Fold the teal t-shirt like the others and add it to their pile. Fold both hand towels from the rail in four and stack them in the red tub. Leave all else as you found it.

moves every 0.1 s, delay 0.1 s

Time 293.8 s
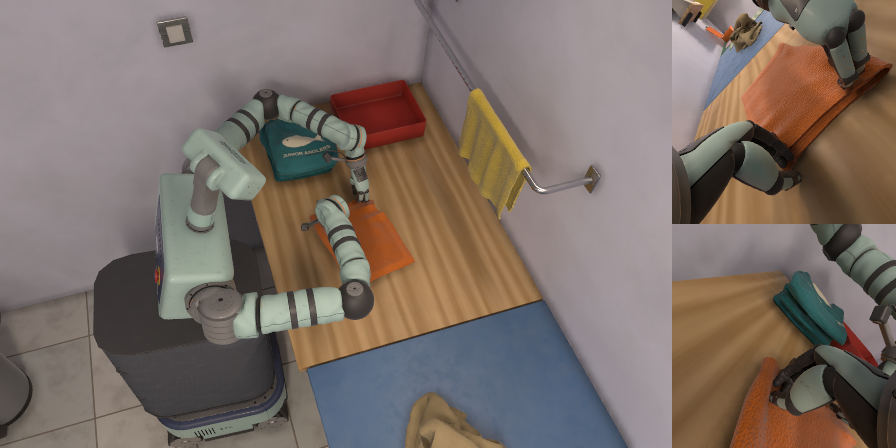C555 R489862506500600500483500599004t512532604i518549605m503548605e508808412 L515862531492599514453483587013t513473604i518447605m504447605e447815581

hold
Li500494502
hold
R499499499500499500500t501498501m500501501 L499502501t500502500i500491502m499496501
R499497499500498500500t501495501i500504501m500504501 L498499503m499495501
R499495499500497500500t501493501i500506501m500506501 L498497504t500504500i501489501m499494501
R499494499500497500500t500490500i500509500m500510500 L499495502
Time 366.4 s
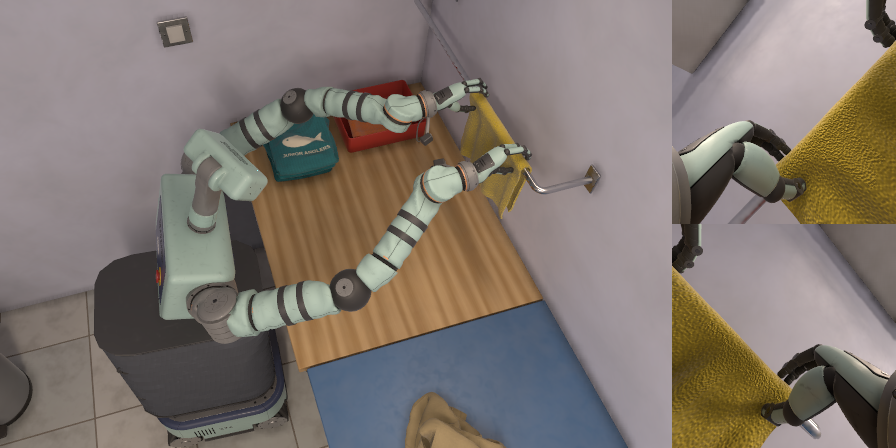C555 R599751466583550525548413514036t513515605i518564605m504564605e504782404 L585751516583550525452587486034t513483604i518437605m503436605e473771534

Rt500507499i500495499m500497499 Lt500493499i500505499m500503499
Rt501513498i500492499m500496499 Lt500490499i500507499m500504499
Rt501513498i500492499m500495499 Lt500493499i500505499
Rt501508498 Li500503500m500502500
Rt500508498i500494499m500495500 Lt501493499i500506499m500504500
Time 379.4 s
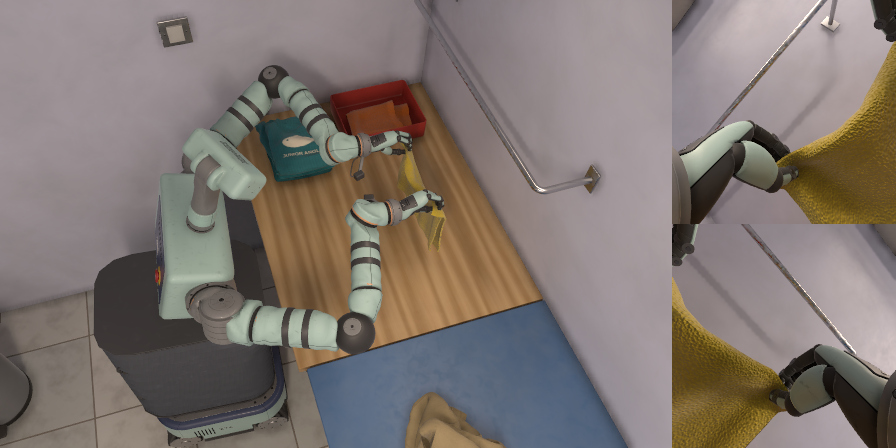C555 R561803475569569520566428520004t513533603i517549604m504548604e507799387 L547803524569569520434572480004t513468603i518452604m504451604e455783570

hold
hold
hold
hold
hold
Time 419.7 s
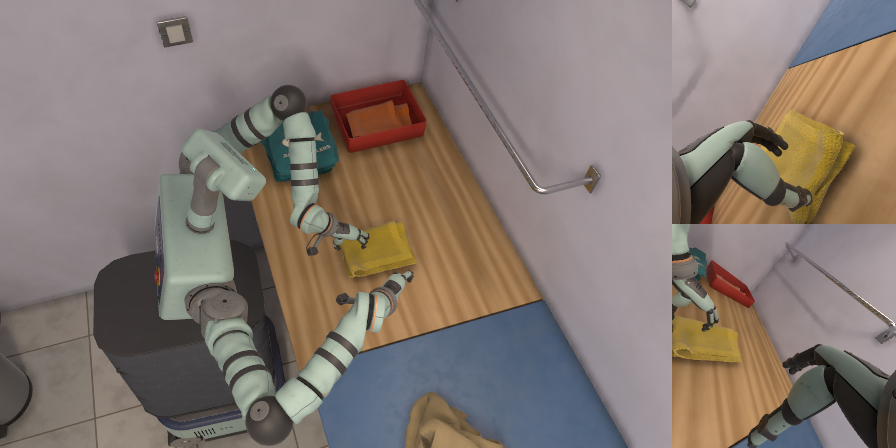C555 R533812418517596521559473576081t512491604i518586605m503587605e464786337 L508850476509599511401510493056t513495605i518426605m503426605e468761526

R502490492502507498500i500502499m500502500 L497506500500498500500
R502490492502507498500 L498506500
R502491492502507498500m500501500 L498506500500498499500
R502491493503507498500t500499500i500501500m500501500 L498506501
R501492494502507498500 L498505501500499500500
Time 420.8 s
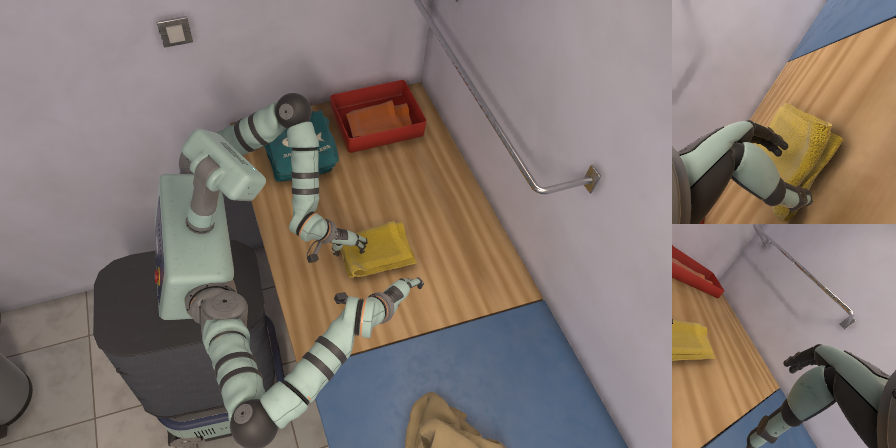C555 R536806411526594523571466562081t512490603i518589604m503589606e458784334 L508856476509599512401510488056t513495605i518426605m503426605e471764522

L500504500
L502508501
L502509501
L501507500
L500505500
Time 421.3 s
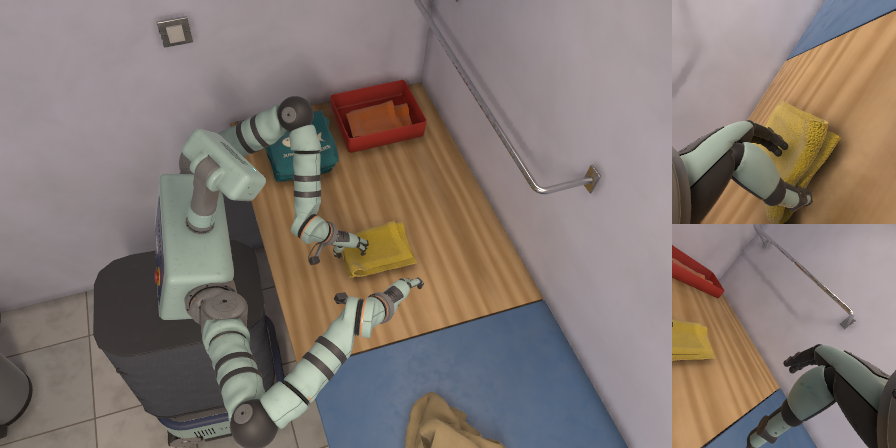C555 R536806411526594523571466562081t512490603i518589604m503589606e458784335 L509859476509599512401510488056t513495605i518426605m503426605e473767521

R498498501 L499504501
L499504501
L499503501
L499502501
hold
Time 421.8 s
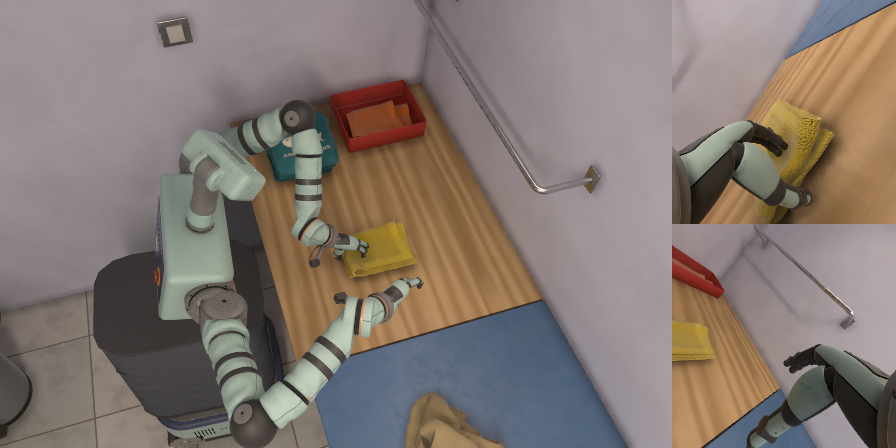C555 R536806411526594523570465562081t512490603i518589604m503589606e458784335 L509861475510599512401511488056t513495605i517426605m503426605e474769521

hold
Lt500498500i500503500m500503500
Li500502500m500501500
Lt500490500i500507500m500504500
Lt500500499i500501500m500501500
Lt500491499i500507500m500504500
Lt500502500i500503500m500502500
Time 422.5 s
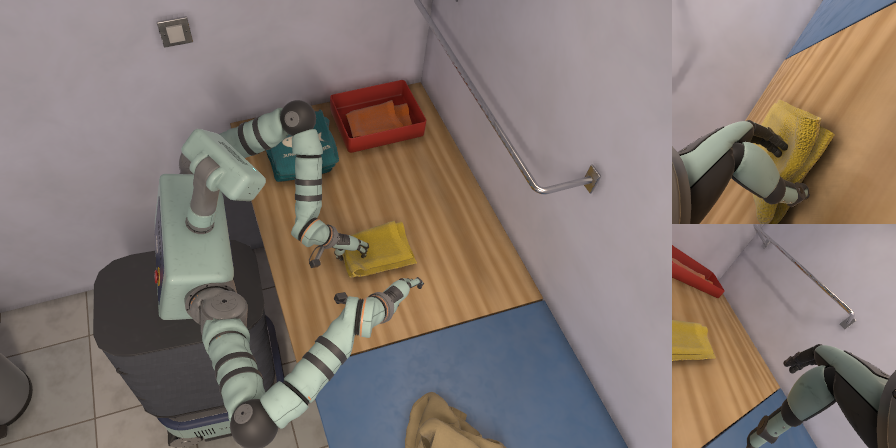C555 R536806411526594523571466562081t512490603i518589604m503589606e458785335 L509862475510599512401511488050t513490604i517427605m503427605e474769521

Lt500498500m501503500
Li501501500m501500500
Lt501490499i500507500m500503500
Lt501481497i500513499m500507499
Lt502475494i500518498m500509499
Lt501479495i500518498m500510499
Lt501485495i500516497m500509499
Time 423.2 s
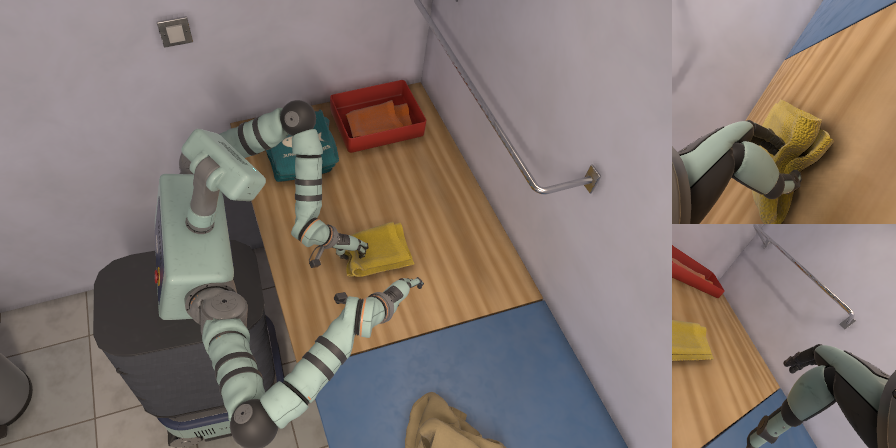C555 R536806411526594523571466562081t512490603i518589604m503589606e458784335 L509862475510599512401511488024t514471602i517436605m503434604e474769521

L498501501t501488496i500515497m500509499
Lt501488496i500515497m500509499
Lt501487495
Lt500486495i500513497m501507499
Lt500485494i500513497m501507499
hold
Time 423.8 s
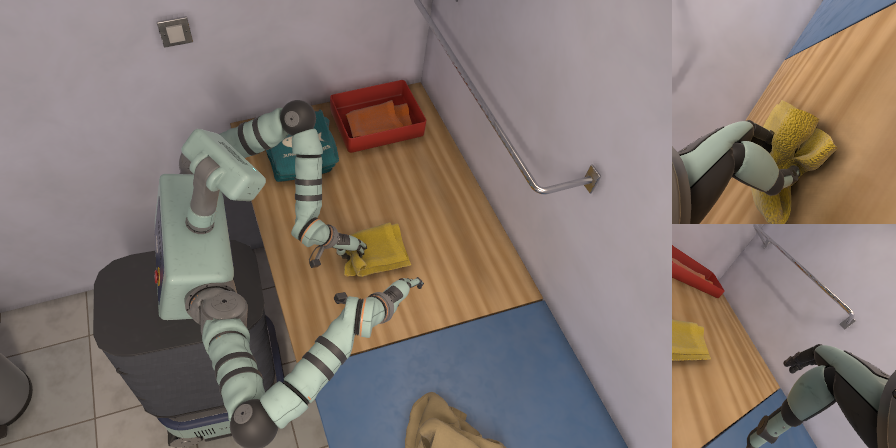C555 R536806411526594523571466562081t512490603i518589604m503589606e458784335 L509861475510599512401511488013t515469602i518444604m504442604e474769521

Lt500484494i500513497m500507499
Lm500508498
Lt500484493i499513496
Lt500483493i499514496
Lm500508498
hold
Lt501482492
hold
Li500514496
hold
L498501501
L498498501
L499494501
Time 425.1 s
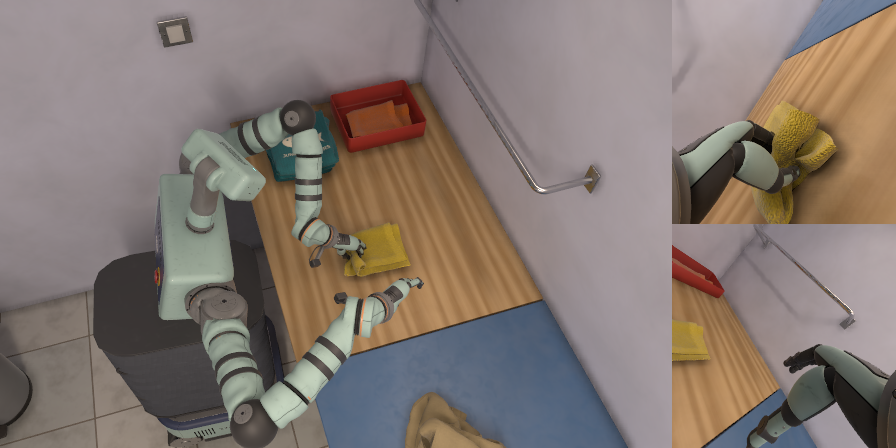C555 R536806411526594523571466562081t512490603i518589604m503589606e458784335 L509861475510599512401511488011t515469603i517445605m503444604e474769521

L499491502m501508498
L500489502
L501488501t501481492i500514495
L501487501
L502486502
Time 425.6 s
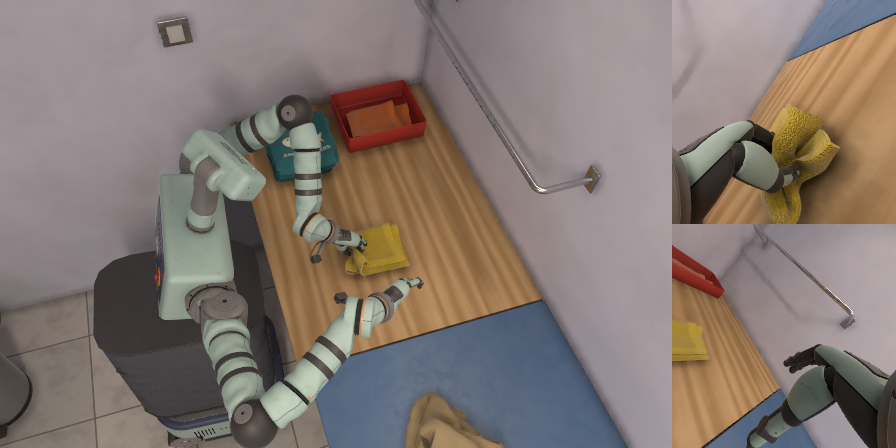C555 R536806411526594523570465562081t512490603i518589604m503589606e458784334 L510856476509599512401510488011t515469603i518446605m504445605e472766522

L502486502
L503485502
L503484502
L504484502500500499500
L505483502
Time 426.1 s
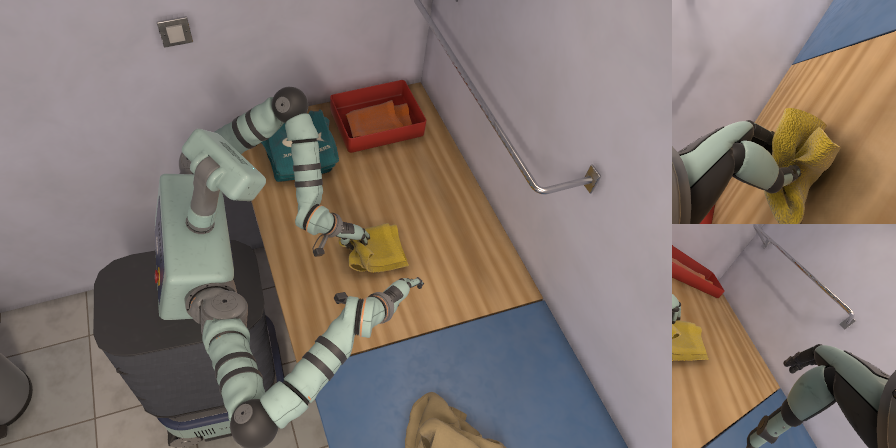C555 R536806411526594523571466562081t512490603i518589604m503589606e458784334 L512849476509599512401511488011t516469603i518446605m504445605e469762525

L506481503500500499500
L507480504
L508480504500500498500
L508481504
L508481504
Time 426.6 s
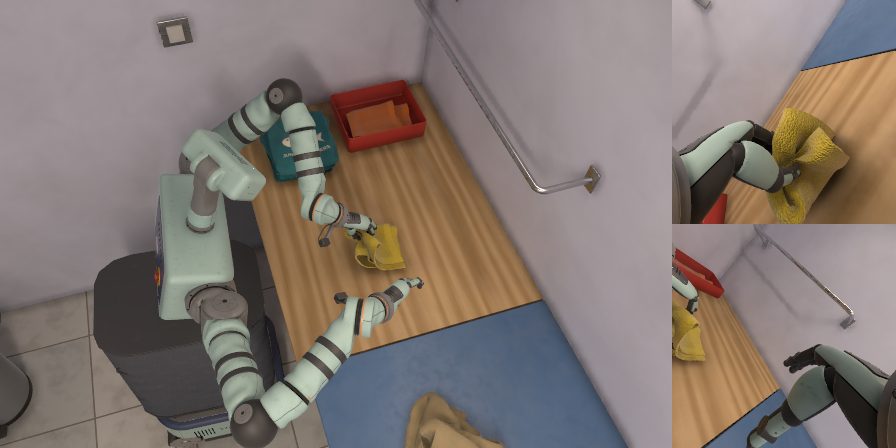C555 R536806411526594523571466562081t512490603i518589604m503589606e458784334 L517839478511599512402513488011t516469603i518446605m504445605e466758529

L509481504501500499500
L509481505501500498500
L510481505500500497500
L511482506500501497500
L512482507500501497500e497499505
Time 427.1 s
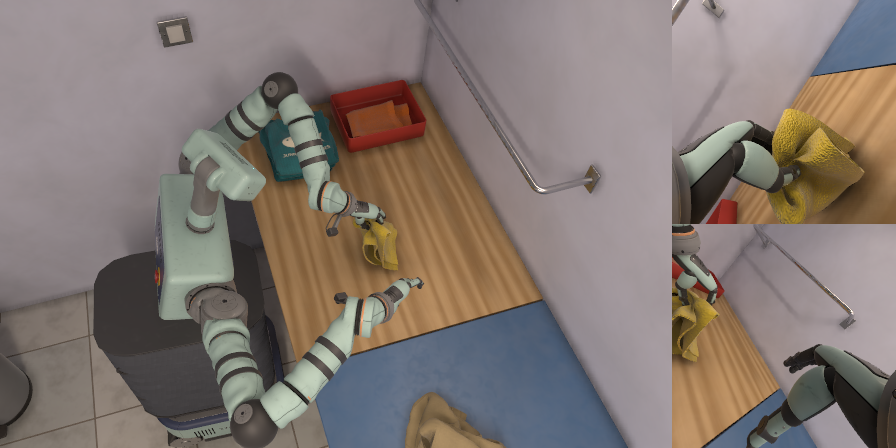C555 R536806411526594523571466562081t512490603i518589604m503589606e458784334 L523829480514598512402516489011t516468603i518446605m504445605e463756532

L512483507500500497500m500508497e497498503
L512483507501500497500
L511482508501500497500
L510482508500500497500
L509483508500500497500
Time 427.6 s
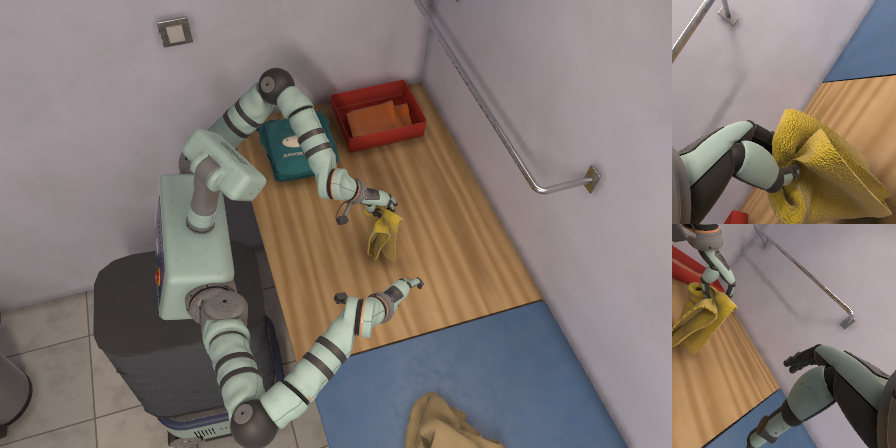C555 R536806411526594523571466562081t512490603i518589604m503589606e457785334 L530820484519597513403520489010t516468603i518446605m504445605e461755534

L507484508501500497500
L506483510502500497500t500481492
L504483511
L503484513501500498500
L503485515502500497500i499515495
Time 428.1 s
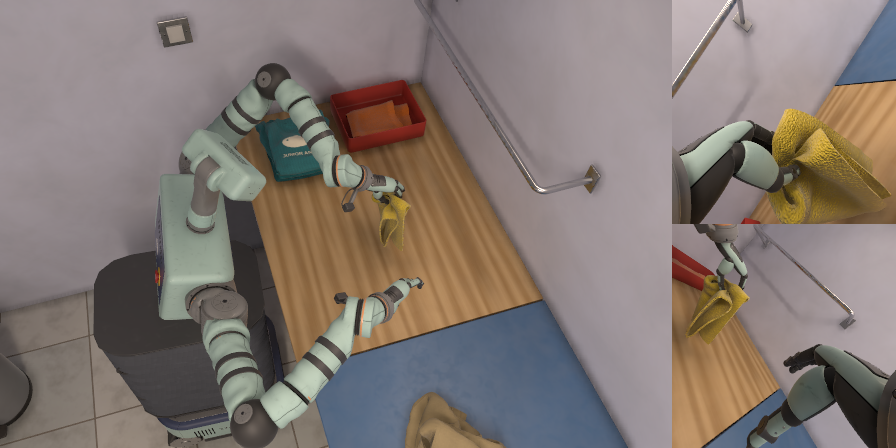C555 R536806411526594523571466562081t512490603i518589604m503589606e457785334 L534812489523596515404524490010t516468603i518445605m504445605e459754538

L502485517502499498500
L500484518502499498500
L499484518502500498500
L499486517501500498500
L499491511
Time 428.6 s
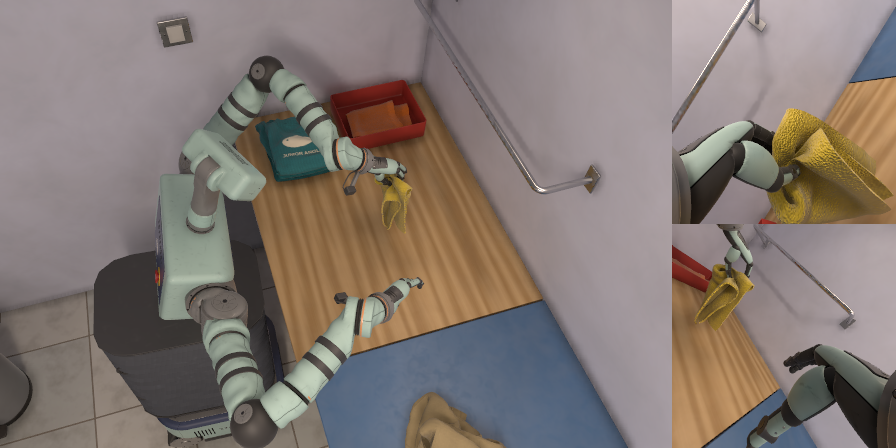C555 R536806411526594523570466562081t512490603i518589604m503589606e457785334 L536804498526595518405528490010t516468603i518445605m504445605e455753544

hold
hold
hold
L498498501
hold
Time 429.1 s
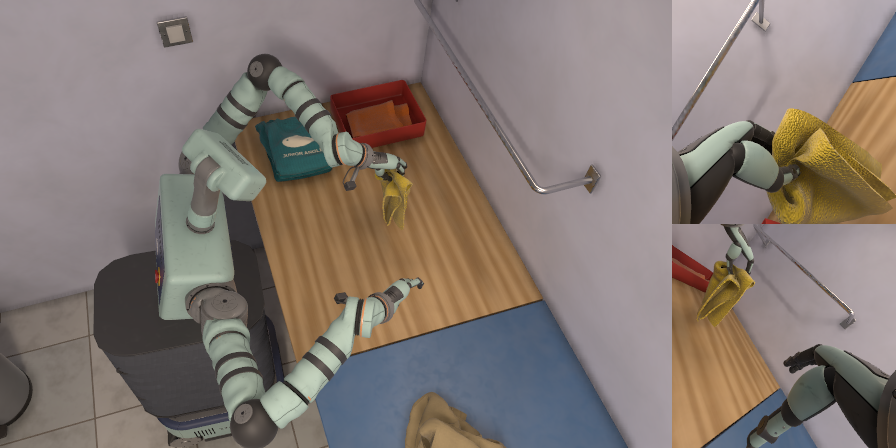C555 R536806411526594523571466562081t512490603i518589604m503589606e457785334 L536803500527595518405529490010t515468603i518445605m504444605e453753546

hold
hold
hold
hold
hold
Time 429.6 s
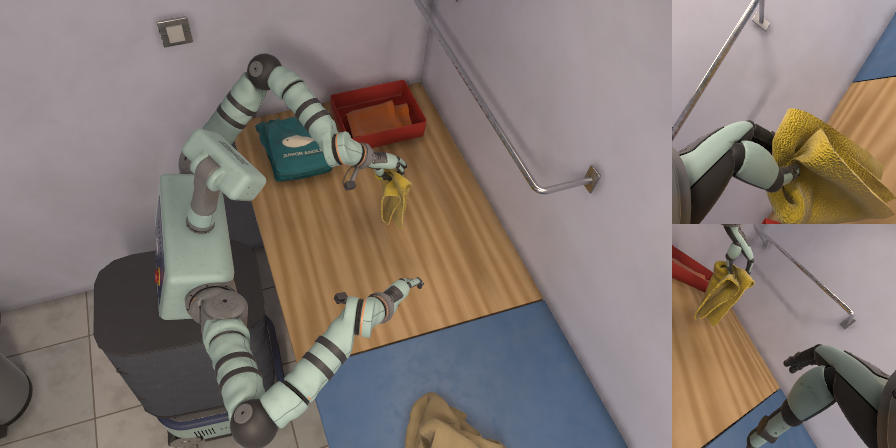C555 R536806411526594523571466562081t512490603i518589604m503589606e457785334 L536803500527595518405529490010t515468603i518445605m504444605e453753546

hold
hold
hold
hold
hold
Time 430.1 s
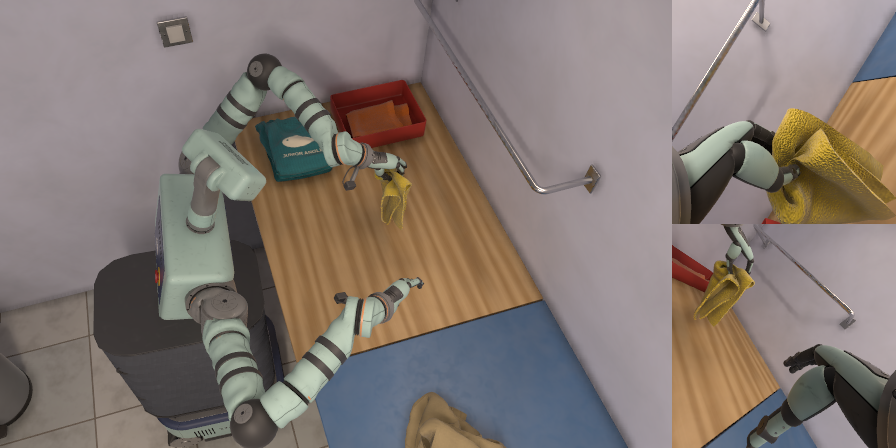C555 R536806411526594523571466562081t512490603i518589604m503589606e457785334 L536803500527595518405529490010t515468603i518445605m504444605e453753546

hold
hold
hold
hold
hold
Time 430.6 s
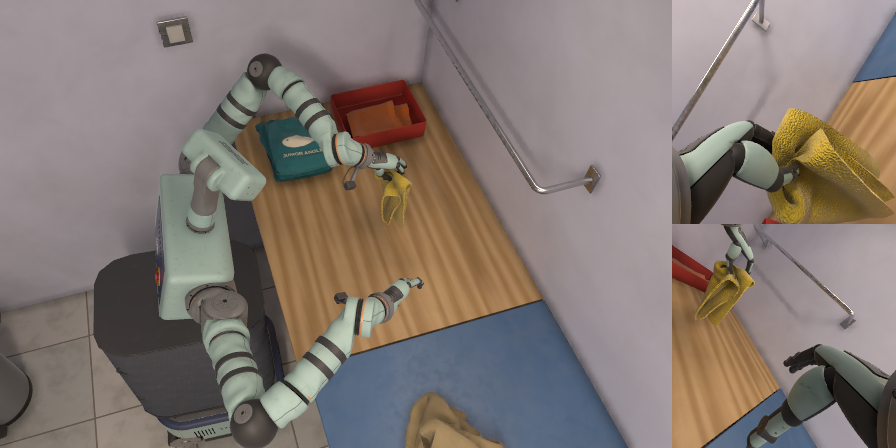C555 R536806411526594523571466562081t512490603i518589604m503589606e457785334 L536803500527595518405529490010t515468603i518445605m504444605e453753546

hold
hold
L500494509501500499500
L501489518501500498500
L501488522501500497500
L502489522
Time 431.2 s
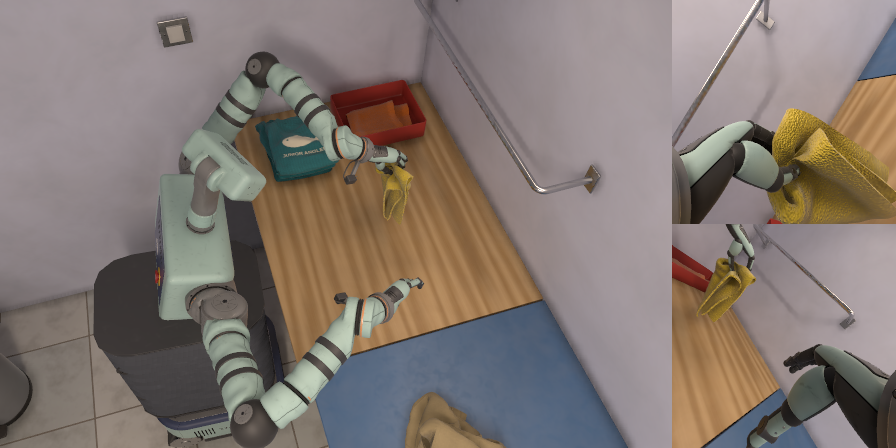C555 R536806411526594523571466562081t512490603i518589604m503589606e457785334 L537800505528594519405530490010t515468603i518445605m504444605e452753548

L502489522501500498500
L502489522501501498500
L503490523501501497500
L503491525
L503492525501500498500e494505510
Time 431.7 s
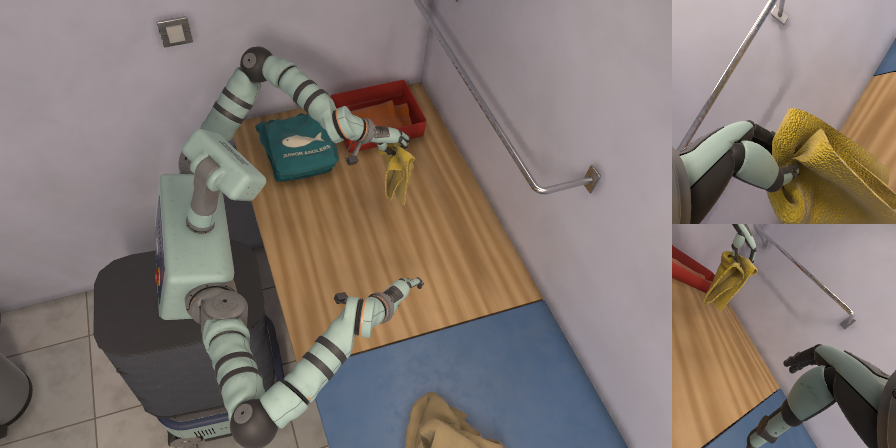C555 R536806411526594523571466562081t512490603i518589604m503589606e457785334 L539795517532593520406534492010t516467603i518445605m504444605e448756556

L504493525501500497500e494505510
L504493525501500497500
L504494526501500498500
L505495528501501497500
L505494529501501497500
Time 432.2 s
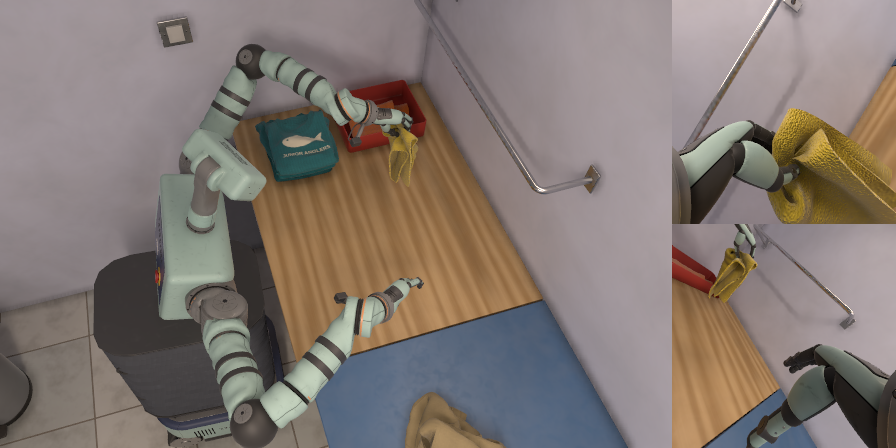C555 R536806411526594523571466562081t512490603i518589604m503589606e457785334 L542792531536591521408538493010t516467603i518445605m504444605e444759563

L506495530501500497500
L506495531501500497500
L507496531502500497500
L507495532501500496500
L507496531501500496500e498506506
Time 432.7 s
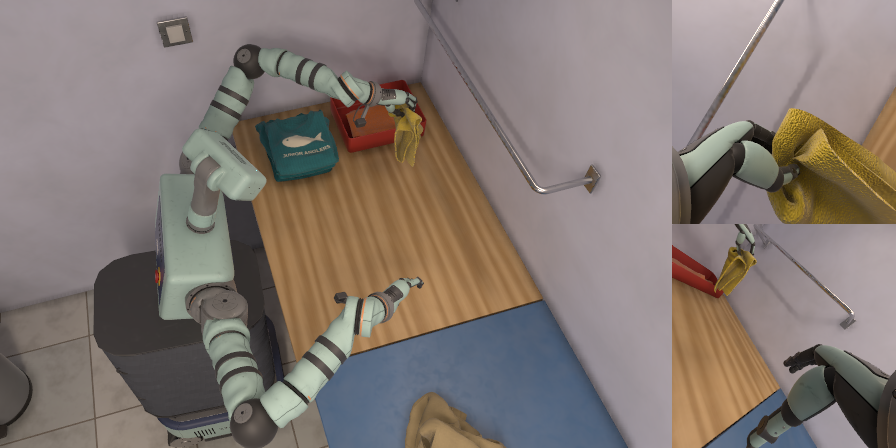C555 R536806411526594523571466562081t512490603i518589604m503589606e457785334 L547791548540589523410542494010t516467603i518445605m504444605e441764569

L507497531501500497500
L507497530501501497500
L507498530501501496500
L507498529502500496500
L507498529502500495500
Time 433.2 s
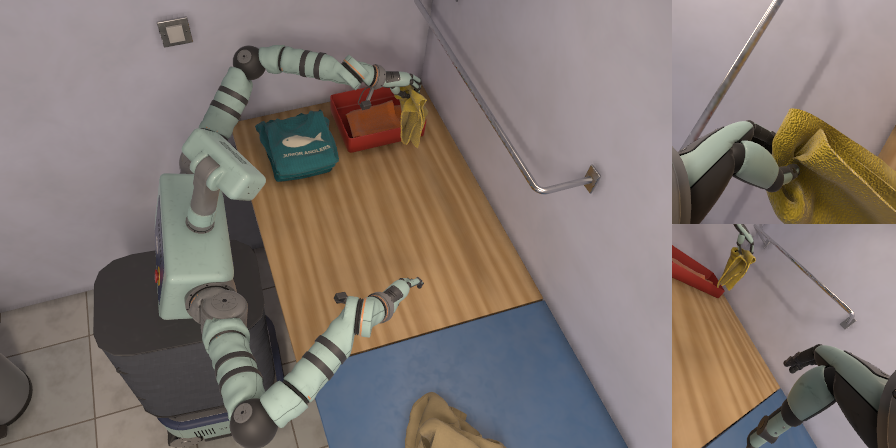C555 R536806411526594523571466562081t512490603i518589604m503589606e457784334 L552790565546586524412548496010t516467603i518445605m504444605e440768573

L507499529502500494500
L506499529502500494500
L507499529502500494500
L507499528502500494500
L507499527502501495500
